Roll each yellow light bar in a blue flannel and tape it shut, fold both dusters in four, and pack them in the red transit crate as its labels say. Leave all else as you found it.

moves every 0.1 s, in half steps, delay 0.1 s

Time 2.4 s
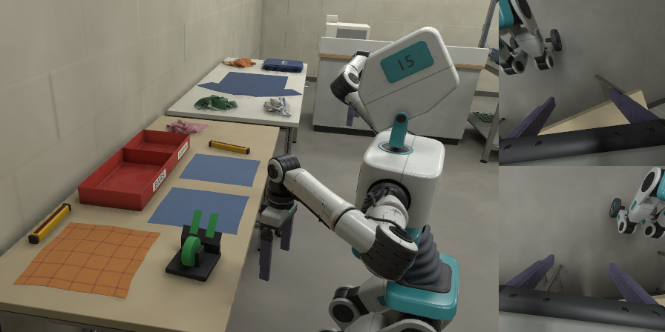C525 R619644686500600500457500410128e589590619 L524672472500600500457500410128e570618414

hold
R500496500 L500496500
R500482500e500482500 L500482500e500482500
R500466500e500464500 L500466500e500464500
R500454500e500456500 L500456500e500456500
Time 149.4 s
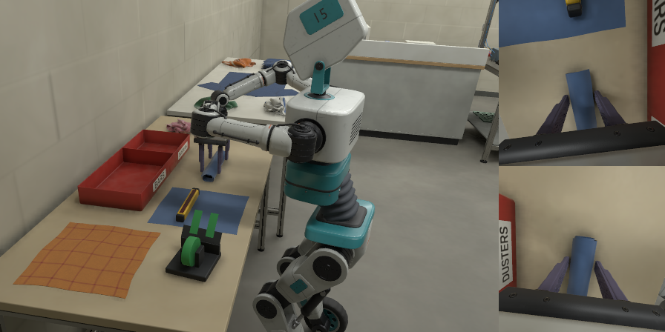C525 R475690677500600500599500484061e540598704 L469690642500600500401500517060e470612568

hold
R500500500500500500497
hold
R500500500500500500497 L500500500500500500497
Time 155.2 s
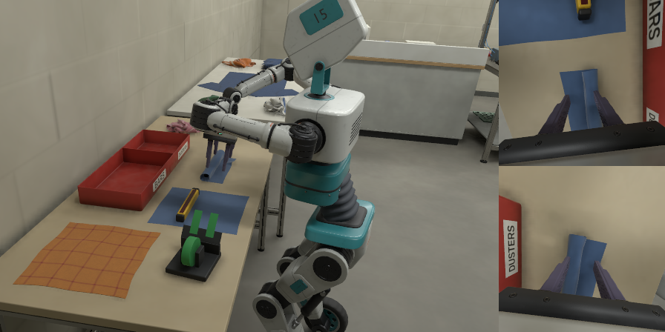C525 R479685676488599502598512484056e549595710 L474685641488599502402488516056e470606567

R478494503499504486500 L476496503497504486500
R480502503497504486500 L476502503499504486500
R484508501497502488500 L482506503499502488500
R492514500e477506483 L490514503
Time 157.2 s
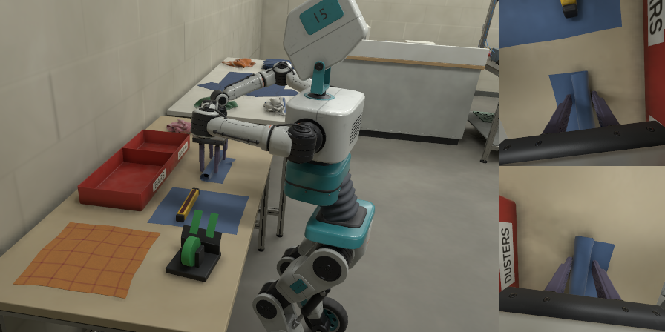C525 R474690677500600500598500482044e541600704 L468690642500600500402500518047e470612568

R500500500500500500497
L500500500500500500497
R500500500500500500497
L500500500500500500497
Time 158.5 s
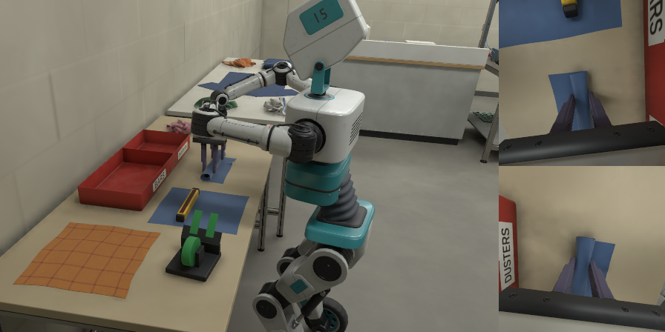C525 R474690677500600500598500482031e541600704 L468690642500600500402500518031e470612568

R496500502503500512500 L498500500503500512500
R494498502505500524500 L494498500505500524500
R494498502504500530500 L494496500506500530500e502470500
R492498502504498532500 L494496500504498530500
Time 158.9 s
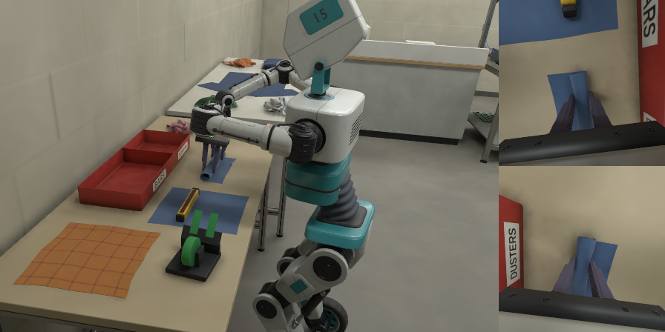C525 R473690677485599503597516483031e546598708 L467690642485599503403484517031e470608567

R492496502506498530500e531484518 L496496500504498530500
R492496502506500528500 L494496500504498530500
R492498502504500530500 L494496500506500530500
R494498502504500530500 L496498500506500530500
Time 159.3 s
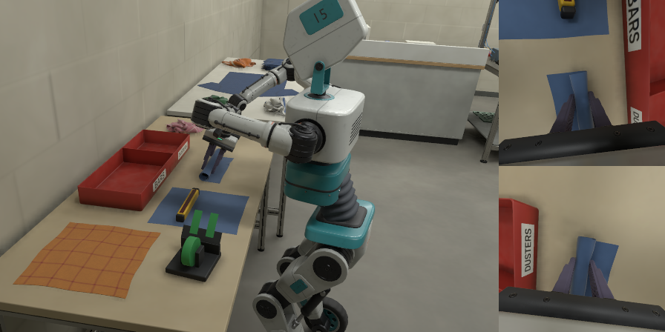C525 R472689677462592506591538485031e553596713 L466689643462592507409462515031e471604569

R494498500506500530500 L496498500504498528500
R492498500506498530500 L494498500504498528500
R494498502504498530500 L494498500504498530500
R494498502504500528505 L496498500504500528505
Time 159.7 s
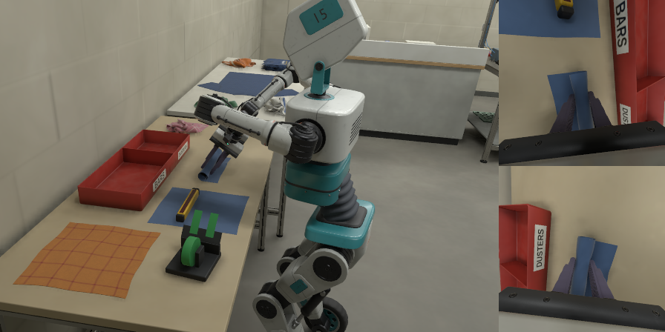C525 R470689677442581509580558487031e559600717 L465689643443581509420442513031e474603575

R496496500503500516500 L498498500503500518500
hold
hold
R500502500500500498503 L502500500498500496503
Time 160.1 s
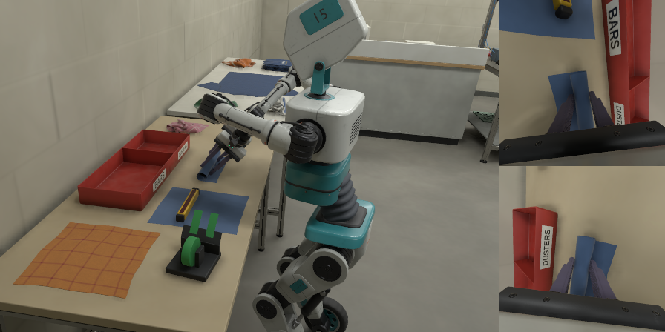C525 R470688677437577510576564488036e560603718 L464689643436576511425435512036e475603577

R506500500499500490500 L508500500497500486500
R514498499497500478504 L514498497497500478504
R518496497496500470500 L516496495496500472500
R518494497496500468504 L516494497494500468504
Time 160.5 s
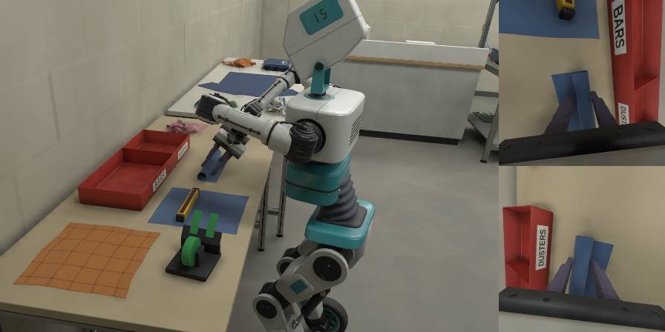C525 R472688677448585509584553487043e558598716 L467688642448585508416447513043e473603573

R518492497494500468500 L518494497494500468500
R520494497494500468504 L520494499496500468504
R522496497494500468500 L522494499496500468500e493500484
R522496495494500468503 L522496497496500470503e493506486
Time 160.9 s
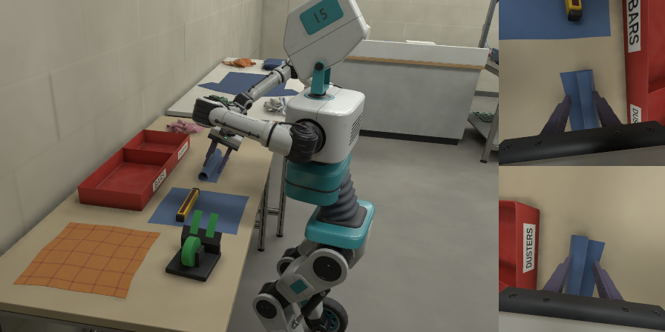C525 R477687677470595505594530485051e554593712 L471687642471595505406470515051e471603569

R522496495496500470500 L520498497496500472500e493514490
R520500495496500474500 L520500497494500474500
R512502497497500484500 L512498497497500484500
R504500500
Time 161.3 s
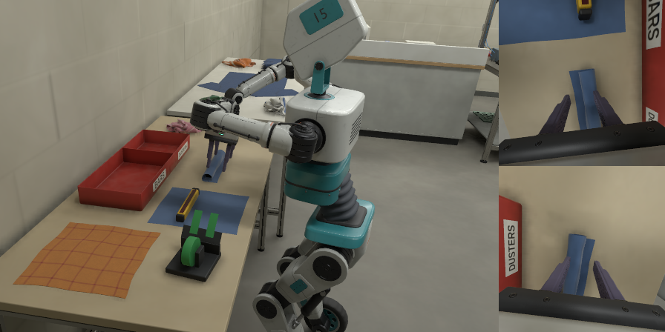C525 R480686676488599502598512485054e550593710 L475686641488599502402488516054e470606567

L500500500
hold
L498500500
R496492502 L494492500500500498500
R490484503500500498500 L490486501
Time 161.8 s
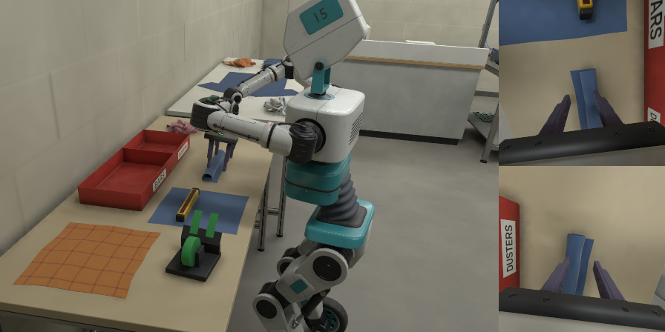C525 R481686676488599502598512485054e550593710 L475686641488599502402488516054e470606567

R484488503500502492500 L482488503500500492500
R478496503497502486500 L478494503497502486500
R478502503497502486500 L476502503497502486500
R484506503499502488500 L482506503499502488500
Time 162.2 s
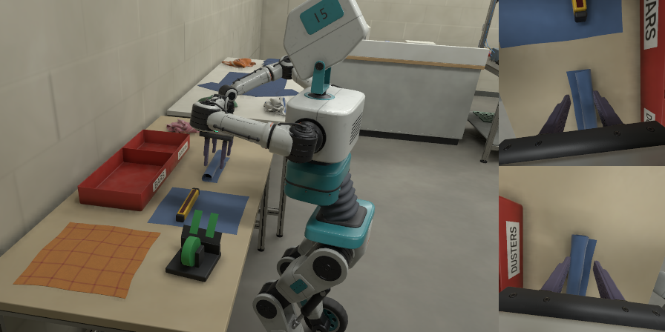C525 R476684676495600501599505484054e544595706 L471684642496600501401496517054e470608567

R490514501 L490514503
R496522498500500498500 L494522500498500498500
R498526502 L498526500
R500524502 L500524500
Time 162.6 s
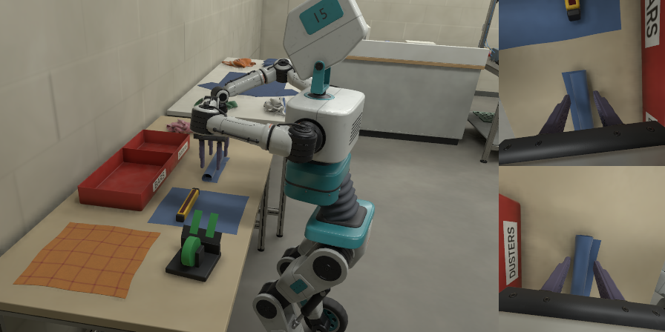C525 R475687676500600500599500483054e541598704 L469687642500600500401500517054e470611568

R500514500500500500500 L500516500
hold
hold
R500500500500500500497 L500498500502500500497
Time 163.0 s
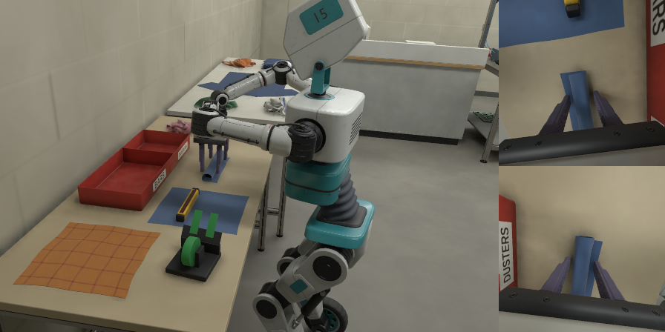C525 R475690677500600500599500483054e540599704 L469690642500600500401500517054e470612568

hold
L498500500500500500500
hold
R500500500500500500497 L502500500500500500497
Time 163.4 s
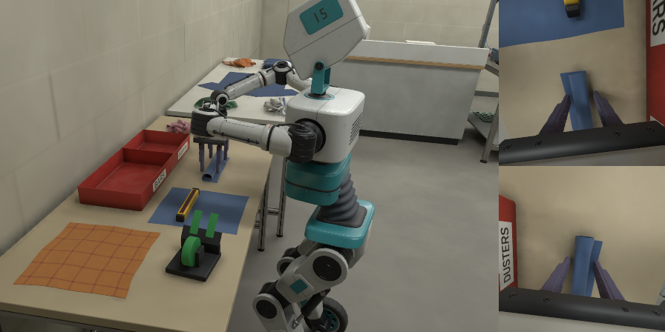C525 R475690677500600500599500483053e540599704 L469690642500600500401500517051e470612568

R500500498500500500497
R500500498500500500497 L500500500500500500497
R500500500500500500497
R500500500500500500497 L500500500500500500497
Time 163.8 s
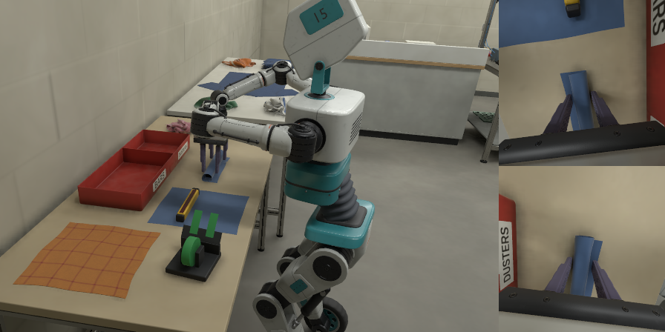C525 R475690676500600500599500483045e540599704 L469690642500600500401500517045e470612568

R500500500500500500497
R500500500500500500497 L500500500500500500497
R500500500500500500497
R500500500500500500497 L500500500500500500497
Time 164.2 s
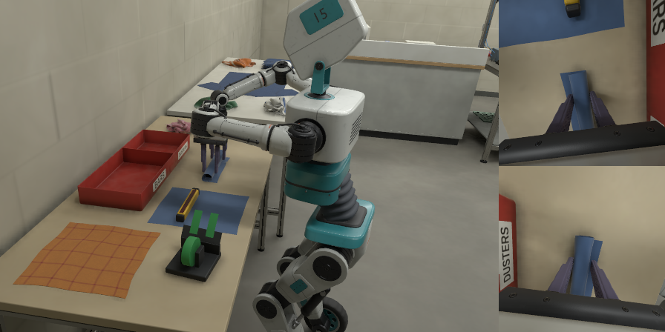C525 R475690676500600500599500483039e540599704 L469690642500600500401500517039e470612568

R500500500500500500497
R500500500500500500497 L500500500500500500497
R500500500500500500497
R500500500500500500497 L498500500500500500497
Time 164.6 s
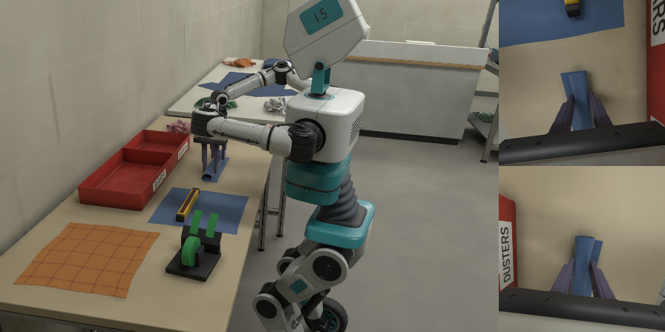C525 R475690676500600500599500483033e540599704 L469690642500600500401500517034e470612568

R500500500500500500497
L500502500500500500497
R500502500500500500497
L500502500500500500497
R502502500500500500497
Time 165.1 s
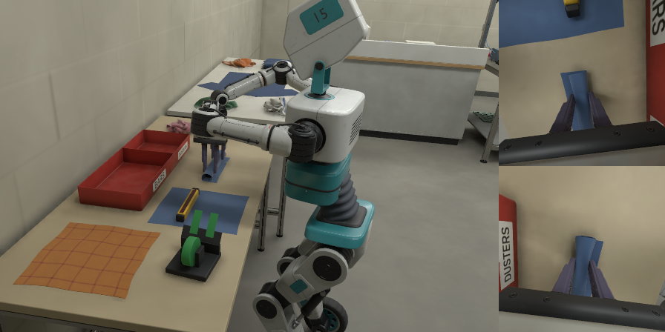C525 R475690676500600500599500483032e540599704 L469690642500600500402500517032e470612568

R500502502500500502500 L500500500500500502500
R498502502503500512500e515488509 L498500500501498514500
R496500502503500524500 L494498500503498524500e502472500
R494498502504500530500 L494498502506500530500
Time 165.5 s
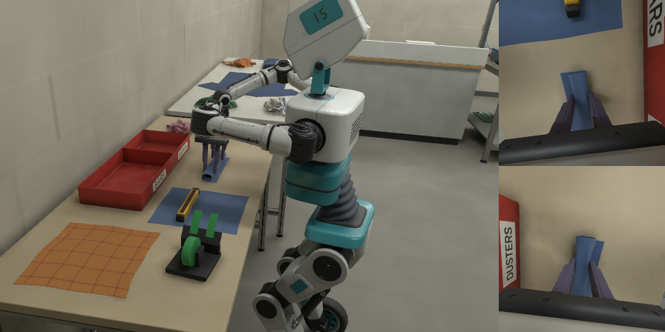C525 R474690677490600502598510483032e544597707 L468690642491600502402490517032e470609567

R492498502506500530500 L494498502506500530500
R492498502506498530500 L494496500504498530500
R492498502504498530500 L494498500504498530500
R494498502504500530500 L494498500504500530497
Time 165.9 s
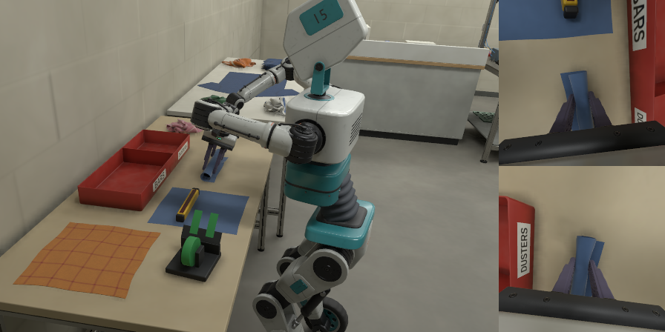C525 R473689677468594505593533485031e552595711 L467689642468594505407467515032e471604569

R494498502504500530500e530518524 L494498500506500528500
R494500500506500530500 L494498500506498528500
R494500502506500530497 L496498500504498530500
R494498502504500528500 L496498500504498530500
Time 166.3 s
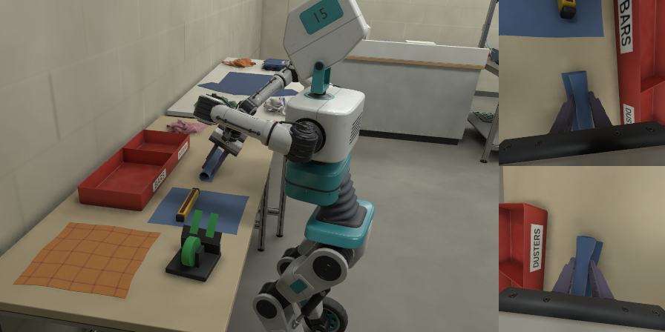C525 R472689677447584509583554487031e558599716 L466689642447585509417447513032e473602574

R494498502504500526510 L496498500504500528505
R496498500503500518505 L496500500501500518500
L498500500
hold
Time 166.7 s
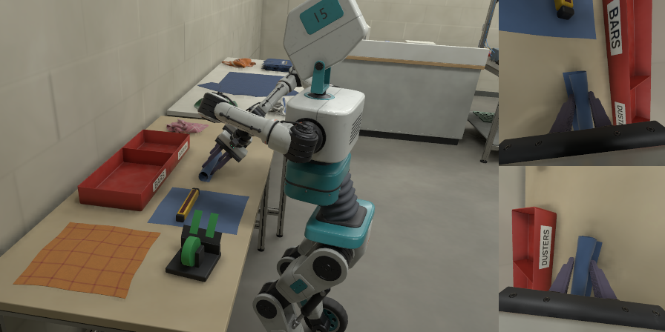C525 R471689677436576510576564488041e561604719 L465689643436576510425435512036e476602578

hold
R500500500
hold
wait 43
R502500500500500498503 L502500500500500498503
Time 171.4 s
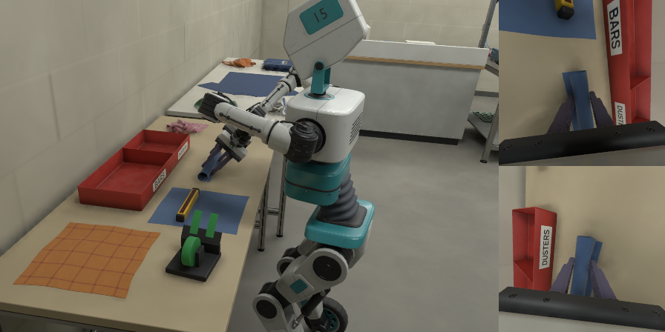C525 R471689677437577510576564488036e561604719 L465689643436576510424436512037e476602578

R506500500497500488500 L508498498499500488500
R512498499497500478507 L514496497497500478506
R516496497496500472500 L514496497494500472500
R520494497496500468504 L516494497494500468504
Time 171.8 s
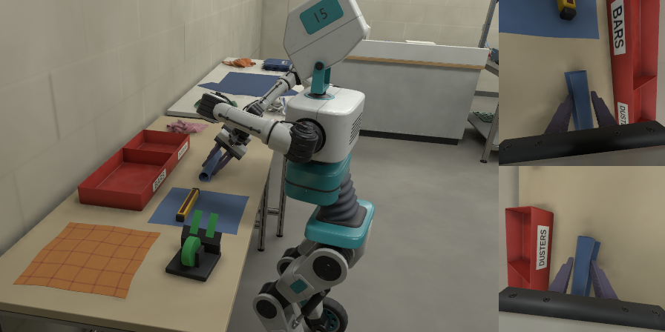C525 R473688677445583509582555487043e559598717 L467688642445583508418445513043e474602574

R520494497496500468500 L520494497496500468500
R520494495494500468504 L520494497496500468504
R522494497494500468500 L520496499496500468500
R522496497494500468503e477488481 L522496499496500470503
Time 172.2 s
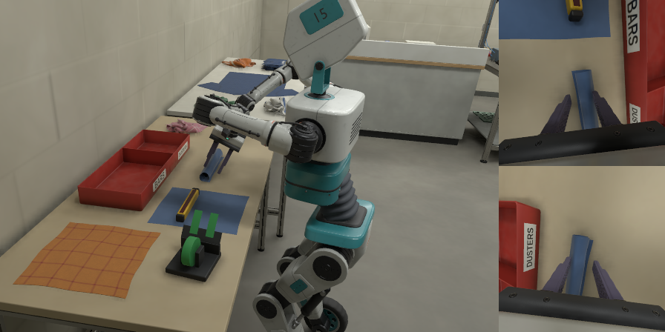C525 R477687676467594506593533485051e555593713 L472687642467594505407467515051e471604569

R522498495494500470500 L522498497496500472500e496508492
R520498495496500474500 L520498495496500474500
R512500497497500484500 L512498497497500484500
hold
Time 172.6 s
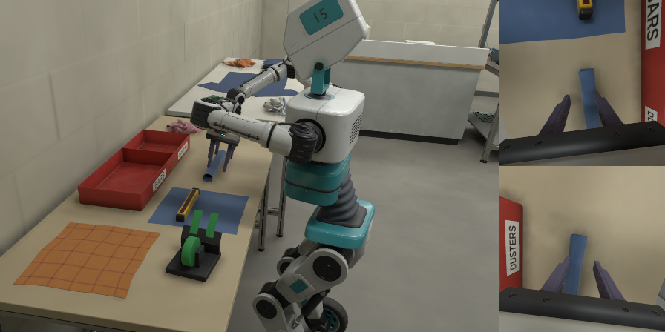C525 R481686675487599502598513485054e550593710 L476686641487599503402487515054e470605567

hold
hold
R496492500 L494492500500500498500
R490484503500500498500 L490486503
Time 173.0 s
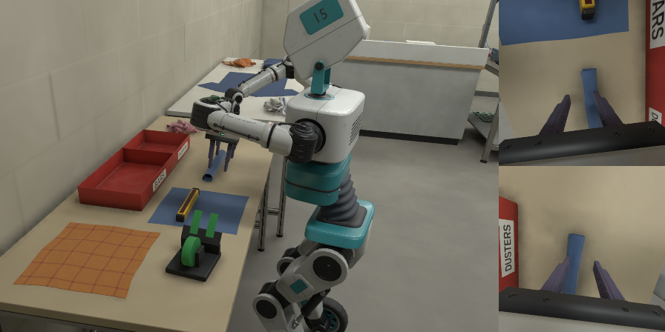C525 R482686675488599501598512485054e550593710 L476686641488599502402488516054e470605567

R484486503500502492500 L482488503500500492500
R480496503499502486500 L476494503497502486503
R478502503499502486500 L476502503497502486500
R482506503497502488500 L482508503499502488500
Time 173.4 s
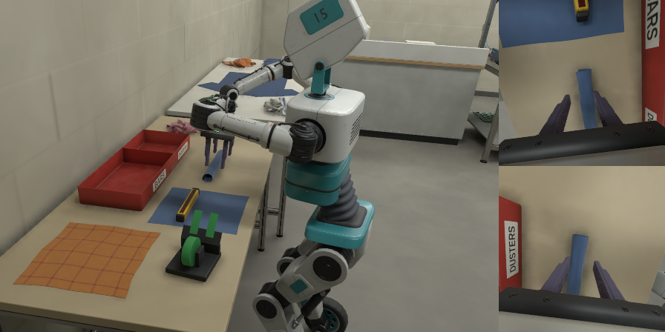C525 R478684676494600501598506484054e546593707 L472684641494600501401494516054e470606567

R492514500 L490514501
R496522500500500498500 L494522500498500498500
R498526502 L498524500
R500524502 L500524500
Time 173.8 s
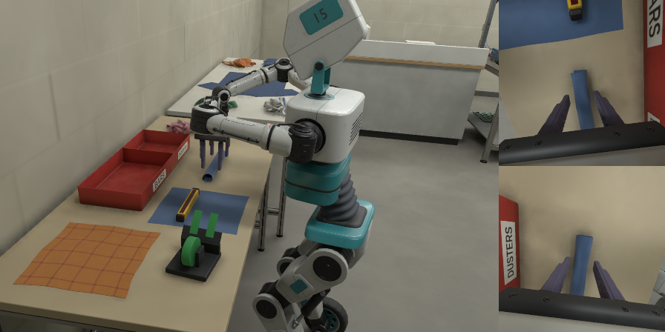C525 R476687676500600500599500483054e541597705 L470688642500600500401500517057e470611568

R500516500 L500516500
hold
hold
R500498500500500500497 L500498500502500500497
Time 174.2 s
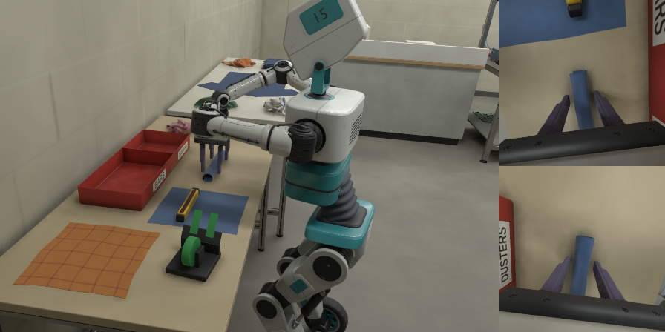C525 R476690676500600500599500483054e541598705 L470690642500600500401500517057e470612568

hold
L500500500
hold
L500500500498500500497
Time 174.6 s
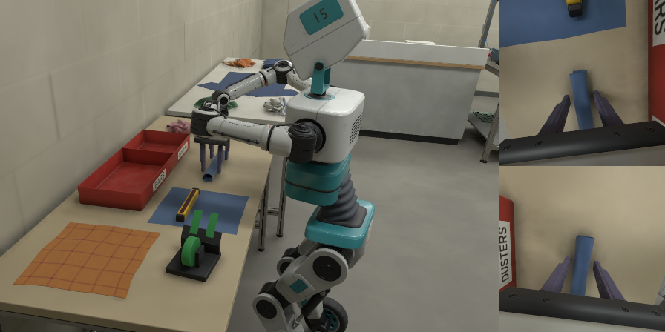C525 R476690676500600500599500483054e541598705 L470690642500600500401500517054e469612567

hold
R500500500500500500497 L500500500500500500497
hold
R500500500500500500497 L500500500500500500497
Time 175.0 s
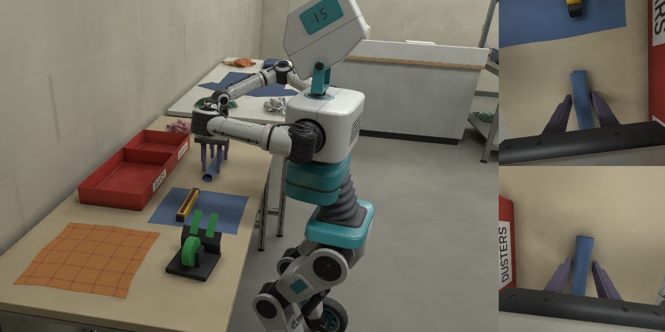C525 R476690676500600500599500483048e541598705 L470690642500600500401500517048e470612568

hold
R500500500500500500497 L500500500500500500497
hold
R500500500500500500497 L500500500500500500497
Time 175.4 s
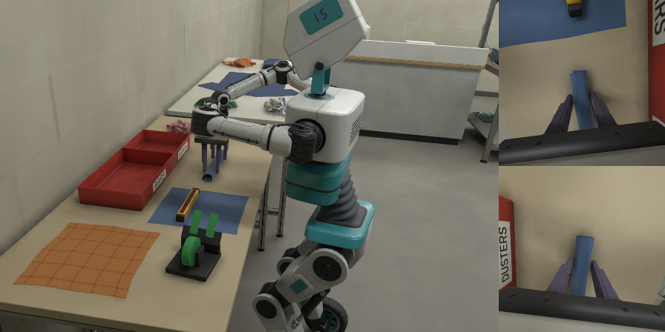C525 R476690676500600500599500483042e541598705 L470690642500600500401500517042e470612568

hold
R500500500500500500497 L500500500500500500497
hold
R500500500500500500497 L500500500500500500497
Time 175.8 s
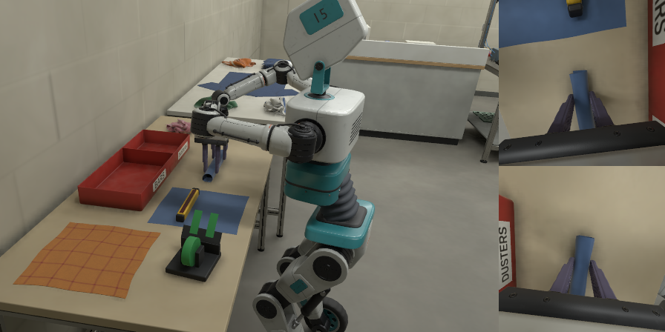C525 R476690676500600500599500483036e541598705 L470690642500600500401500517036e470612568

hold
R500500500500500500497 L500500500500500500497
hold
R500502500500500500497 L500502500500500500497
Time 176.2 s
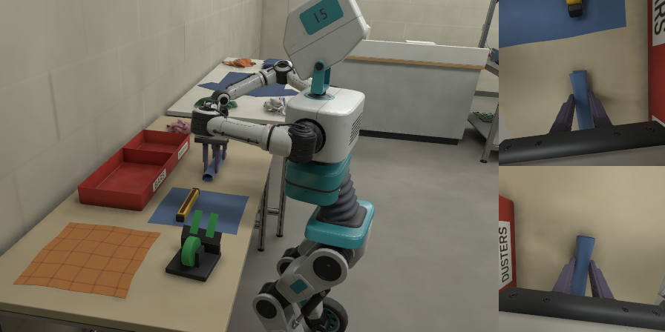C525 R476690676500600500599500483032e541598705 L470690642500600500401500517032e470612568

hold
R500500500500500502500 L500500500500500502500
R498500502503500512500e515488509 L498500500503500512500
R494498502503500524500 L496498502505500524500e500476496
R494498502504500530500 L494498500506498530500
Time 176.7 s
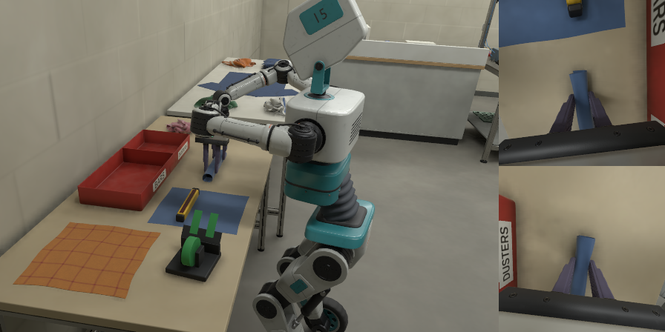C525 R475690677493600501598507483032e544596707 L470690642494600501402493517032e470609567

R494498502506500530500 L494498500504498530500
R494496500506500530500 L494496500504500530497
R492496500504500530500 L494496500504500530500
R494498502504500530500e534516524 L496498500504498530500
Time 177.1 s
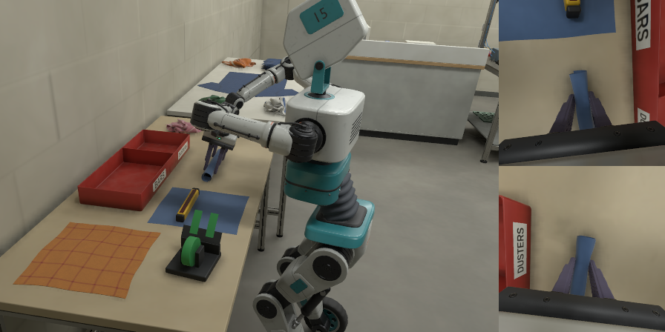C525 R474689677470595505594530484032e552594712 L468689642470595505406470516032e471605569

R494498502506500530500 L496498502506498530500e513480521
R494498502506498530500 L494498500504500528500
R494498500504498528500 L494498500504500528500
R494498500504500528500 L496498500504500530500
